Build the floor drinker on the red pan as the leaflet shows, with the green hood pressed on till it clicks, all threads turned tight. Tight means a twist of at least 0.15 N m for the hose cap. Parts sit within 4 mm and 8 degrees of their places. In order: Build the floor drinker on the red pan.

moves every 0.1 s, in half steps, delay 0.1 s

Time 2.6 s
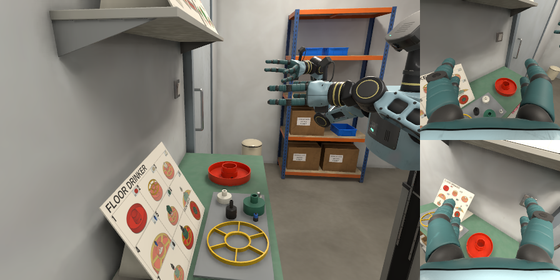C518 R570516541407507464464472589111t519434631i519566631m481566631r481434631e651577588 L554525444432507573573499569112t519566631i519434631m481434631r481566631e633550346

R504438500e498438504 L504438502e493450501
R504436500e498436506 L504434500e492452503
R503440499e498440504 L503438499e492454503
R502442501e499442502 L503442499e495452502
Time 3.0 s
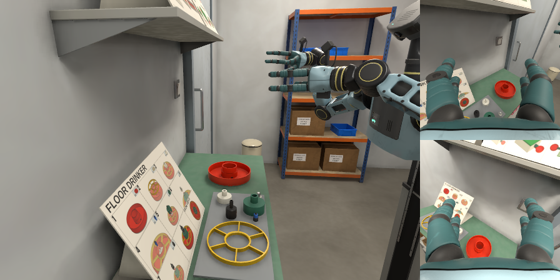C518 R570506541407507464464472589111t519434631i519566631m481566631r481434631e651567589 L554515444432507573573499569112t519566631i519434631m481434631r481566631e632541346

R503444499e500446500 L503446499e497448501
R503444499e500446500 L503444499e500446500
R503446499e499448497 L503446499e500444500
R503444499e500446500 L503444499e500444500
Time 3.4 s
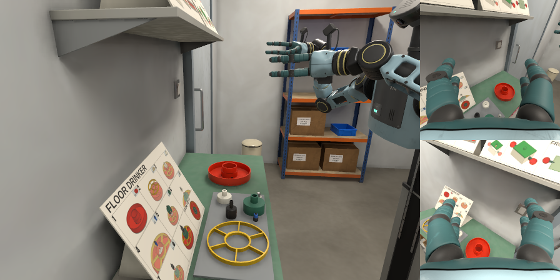C518 R570497541407507464464472589111t519434631i519566631m481566631r481434631e650558589 L554506444432507573573499569112t519566631i519434631m481434631r481566631e632532346

R502446501e500448500 L503446499e500446500
R502454501e502454496 L503454499e503446499
R502468501e503470493 L502468501e507452499
Re502486494 Le505470498
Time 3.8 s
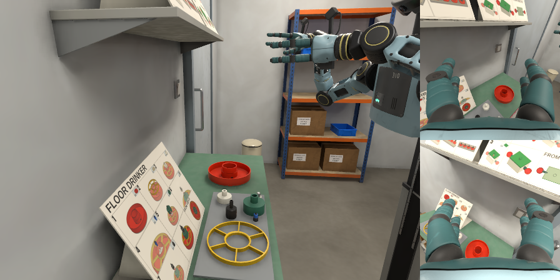C518 R570489541407507464464472589111t519434631i519566631m481566631r481434631e651550589 L554498444432507573573499569112t519566631i519434631m481434631r481566631e633523346

hold
hold
hold
hold
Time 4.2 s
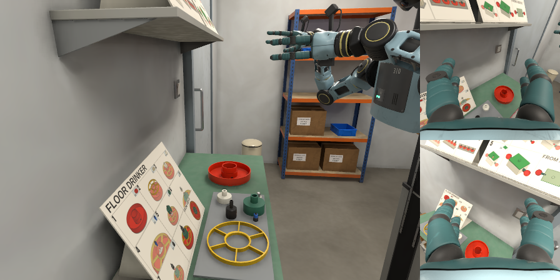C518 R570489541407507464464472589111t519434631i519566631m481566631r481434631e651549588 L554497444432507573573499569112t519566631i519434631m481434631r481566631e633521346

B501503503
B504511515
B507524531
B511537547
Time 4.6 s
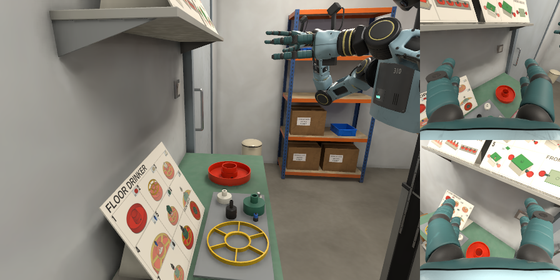C518 R565489534409507460460472587111t519434631i519566631m481566631r481434631e643549582 L554497436428507569570500572112t519566631i519434631m481434631r481566631e637521339

R497496477 B513546559
B514551565
L506500492 B514552566
B514548562
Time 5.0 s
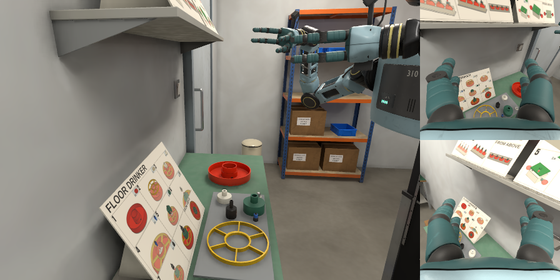C518 R548489494416508446446472579111t519434631i519566631m481566631r481434631e622549562 L553498395418507557557498582112t519566631i519434631m481434631r481566631e650521320

B512540552
B509530538
B505517521
hold
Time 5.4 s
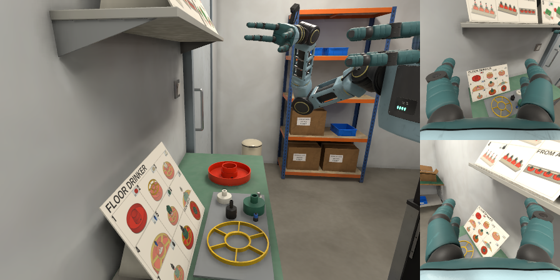C518 R541488459425507435436471571111t519434631i519566631m481566631r481434631e601550532 L560498362411507545545499589112t519566631i519434631m481434631r481566631e667521299

hold
hold
hold
hold
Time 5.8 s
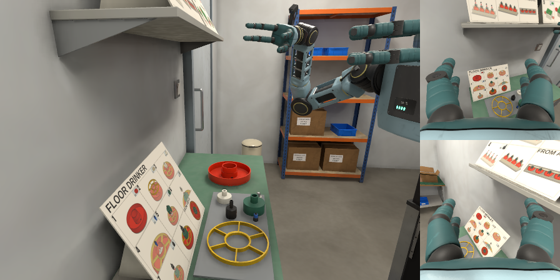C518 R541489462425507435436472571111t519434631i519566631m481566631r481434631e601549533 L559497365411507545545499589112t519566631i519434631m481434631r481566631e668521299

hold
hold
hold
hold
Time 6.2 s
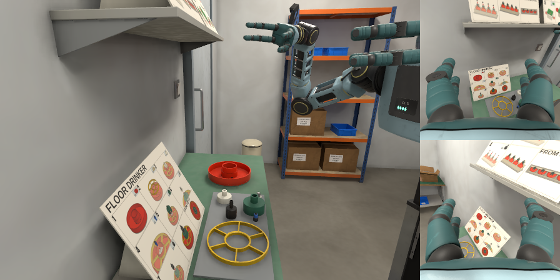C518 R541488460425507435436472571111t519434631i519566631m481566631r481434631e601549533 L559497363411507545545499589112t519566631i519434631m481434631r481566631e668521299

hold
hold
hold
R489522489502502494500t500505500i500495500m500495500r500505500
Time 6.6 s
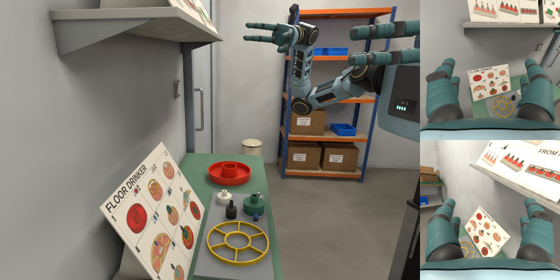C518 R541489461425507435436472571111t519434631i519566631m481566631r481434631e601549533 L559497364411507545545499589112t519566631i519434631m481434631r481566631e667521299

R473546482505506489500
R454574470506508481500t500505500
R444592463508510475500t500504500i500496500m500496500r500504500
R437602458509510473500t500509502i500486503m500486503r500514503
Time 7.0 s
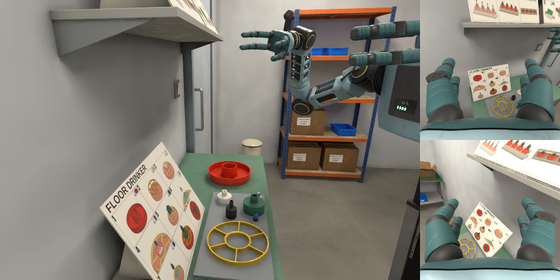C518 R534499456423516438436475573103t519441631i519560631m481560631r481440631e600549533 L560497364411507545545499589112t519566631i519434631m481434631r481566631e667521299

R436606457510512472500t500501500i500498500m500498500r500502500
R436608456510512472500t500510501i500485502m500485502r500515502
R437610454510512472500t500498499i500503499m500503499r500497499
R440612453510512472500t500496499i500505498m500505498r500495498
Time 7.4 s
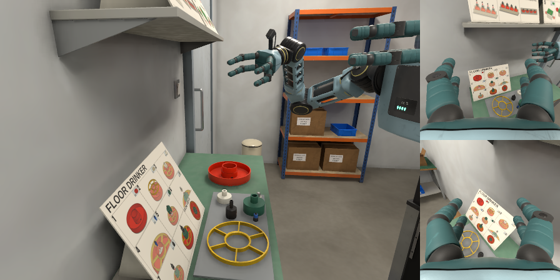C518 R522518449423532444437482576085t519448632i519550633m481550633r481450633e596550529 L559497364411507545545499589112t519566631i519434631m481434631r481566631e667521299

R442612453511512470500
R446614453511512470500
R451616453511514470500
R457618453511514470500
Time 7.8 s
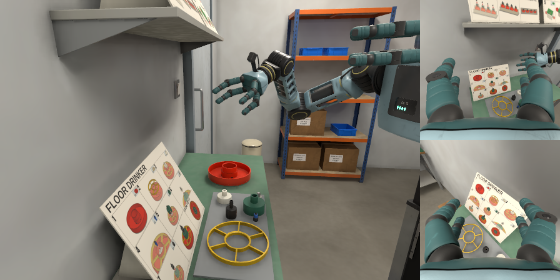C518 R512537441427548452440488579099t519442631i519558631m481558631r481442631e590554519 L559497364411507545545499589112t519566631i519434631m481434631r481566631e667521299

R463620454511514470500
R470622453511512470500
R478624454511512470500
R489626454511512470500
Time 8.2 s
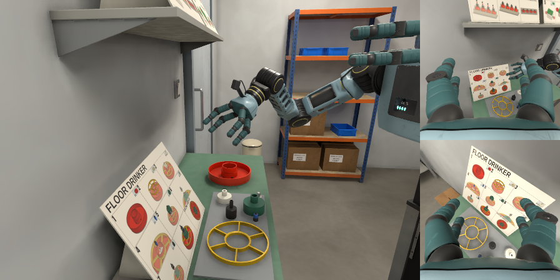C518 R506558433433563461444493583100t519442631i519558631m481558631r481442631e586558508 L559497364411507545545499589112t519566631i519434631m481434631r481566631e668521299

R497628455511512470500e490520441
R508628456510512472500e493520445
R518626458512512472500
R528626460510512472500
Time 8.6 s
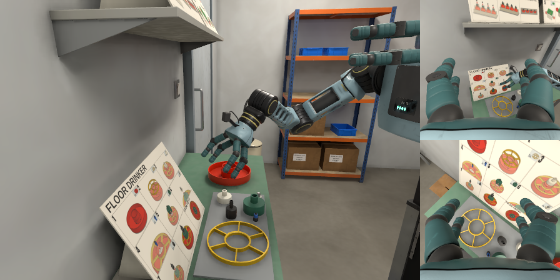C518 R507580426443576469449497586100t519442631i519558631m481558631r481442631e585562499 L559497364411507545545499589112t519566631i519434631m481434631r481566631e668521299

R534624462509512473500
R539622464508512475500
R542616468508510475500
R541598474507508479500
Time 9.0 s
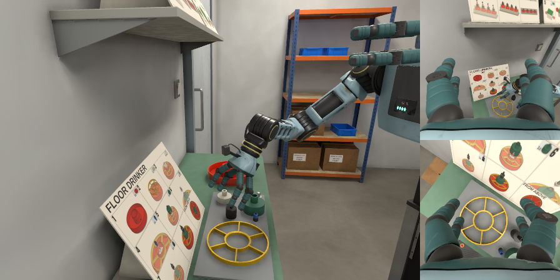C518 R513602420453586477455499589100t519442631i519558631m481558631r481442631e587567490 L559497364411507545545499589112t519566631i519434631m481434631r481566631e668521299

R535574480506506485500e508510471
R523546488
R510520496502502496500
hold
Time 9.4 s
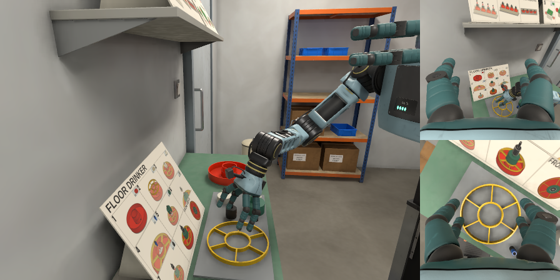C518 R517612417459589481457499590100t519442631i519558631m481558631r481442631e588568487 L560497364411507545545499589112t519566631i519434631m481434631r481566631e668521299

R503500503
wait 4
R503498503
hold
hold
R501498503
hold
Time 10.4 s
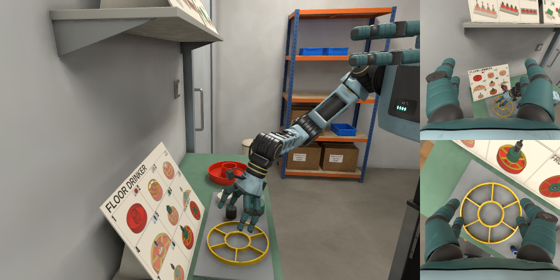C518 R517612417459589481458500591100t519442631i519558631m481558631r481442631e588568487 L559497364411507545545499589112t519566631i519434631m481434631r481566631e668521299

R501498503
hold
R501508503
R500526504
R498548504
R498566504
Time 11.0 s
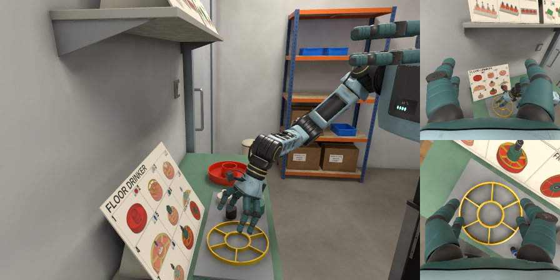C518 R517615417459589481458500591100t519442631i519558631m481558631r481442631e589569486 L560497364411507545545499589112t519566631i519434631m481434631r481566631e668521299

R500572504500502500500
R503572503
R503560503
R503546503
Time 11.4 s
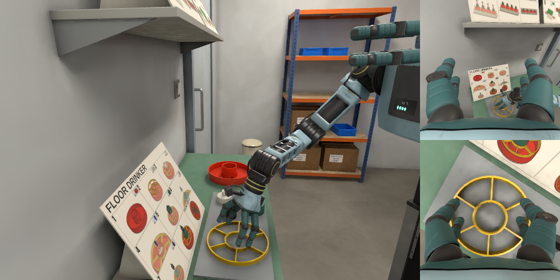C518 R517627417459589482458500591100t519442631i519558631m481558631r481442631e591571484 L559497364411507545545499589112t519566631i519434631m481434631r481566631e668521299

R501530503497500501500
hold
hold
hold
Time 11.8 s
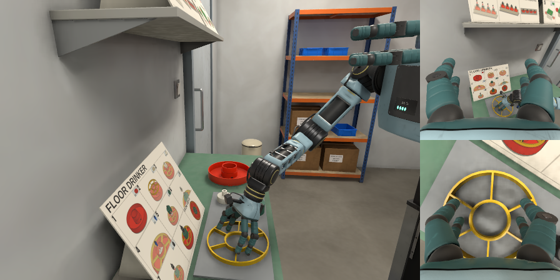C518 R516631417459589481458500591100t519442631i519558631m481558631r481442631e592571483 L560497364411507545545499589112t519566631i519434631m481434631r481566631e668521299

hold
Rm500492500r500508500
Rm500489501r500511501
Rm500489500r500511500
Rm500492500r500508500
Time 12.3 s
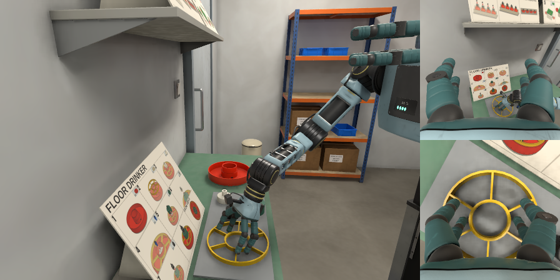C518 R516631417459589481458500591100t519442631i519558631m481549631r481451631e592571483 L560497364411507545545499589112t519566631i519434631m481434631r481566631e668521299

hold
Rm500497500r500504500
Rm500495500r500506500
Rm500493499r500508499
Rm500491499r500510499
Rm500490499r500511499
Rm500488500r500511500
Rm500487501r500512501
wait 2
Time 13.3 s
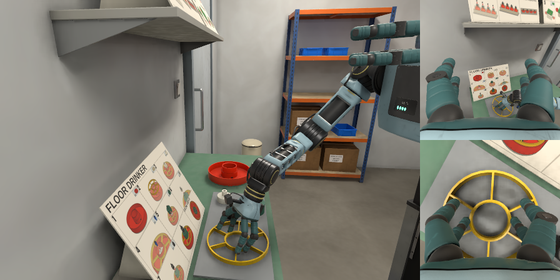C518 R516631417459589481458500591100t519442631i519558631m481546631r481455631e592571483 L559497364411507545545499589112t519566631i519434631m481434631r481566631e668521299

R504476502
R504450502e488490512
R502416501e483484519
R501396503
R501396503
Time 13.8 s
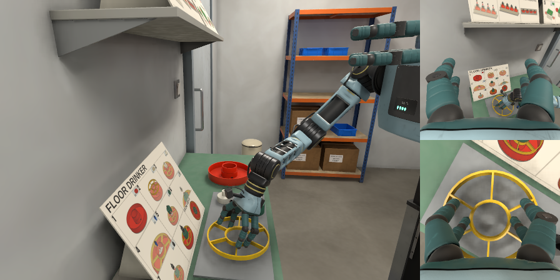C518 R517622417459589481459500591100t519442631i519558631m481545631r481455631e590570486 L559497364411507545545499589112t519566631i519434631m481434631r481566631e668521299

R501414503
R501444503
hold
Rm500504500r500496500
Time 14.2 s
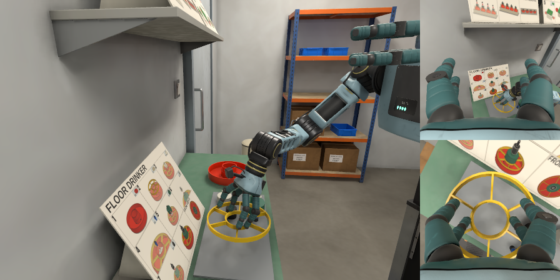C518 R517609418459589481458500591100t519442631i519558631m481538631r481462631e588568487 L560497364411507545545499589112t519566631i519434631m481434631r481566631e668521299

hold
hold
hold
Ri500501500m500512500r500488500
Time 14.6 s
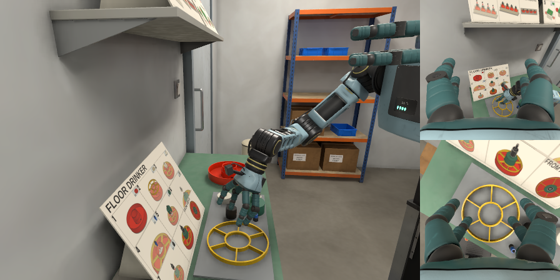C518 R517609418459589481458500591100t519442631i519558631m481543631r481457632e588568487 L559497364411507545545499589112t519566631i519434631m481434631r481566631e668521299

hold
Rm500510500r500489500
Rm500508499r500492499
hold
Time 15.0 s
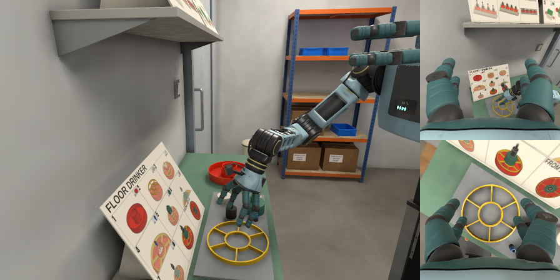C518 R517609418459589481458500591101t519442631i519559631m481555632r481445632e588568487 L559497364411507545545499589112t519566631i519434631m481434631r481566631e668521299

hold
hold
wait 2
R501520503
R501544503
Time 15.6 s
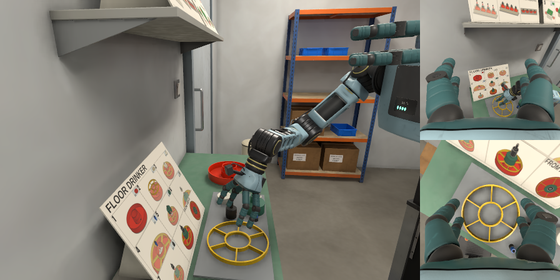C518 R517609417459589481458500591101t519442631i519559631m481559631r481441631e588568487 L559497364411507545545499589112t519566631i519434631m481434631r481566631e668521299

R501568503
R503582503502500501500
R503584503
R504578502e508508486
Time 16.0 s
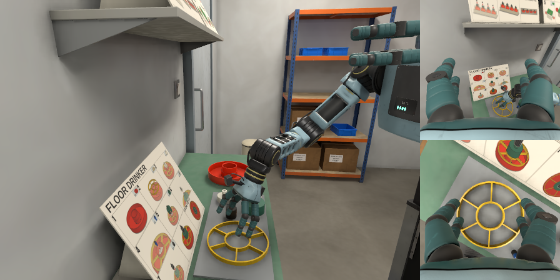C518 R516620418459589481459500591101t519442631i519559631m481559631r481441631e590570485 L559497364411507545545499589112t519566631i519434631m481434631r481566631e668521299

R503562503
R503546503
R501526503
hold
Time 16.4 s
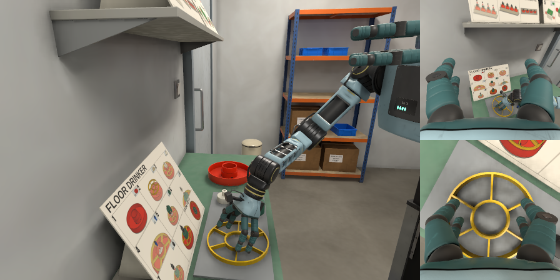C518 R517631418459589482459500591101t519442631i519559631m481559631r481441631e591571483 L559497364411507545545499589112t519566631i519434631m481434631r481566631e668521299

hold
hold
Rm500491500r500508500
Rm500489501r500511501
Rm500489501r500511501
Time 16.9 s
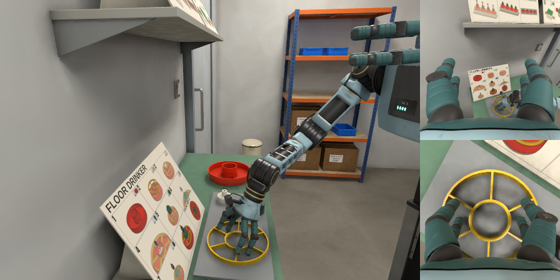C518 R516632418459589482458500591101t519442631i519559631m481555631r481445631e591571483 L560497364411507545545499589112t519566631i519434631m481434631r481566631e668521299

Rm500492500r500511500
R503500503r500512500
Rm500495499r500512499
Rm500494499r500512499
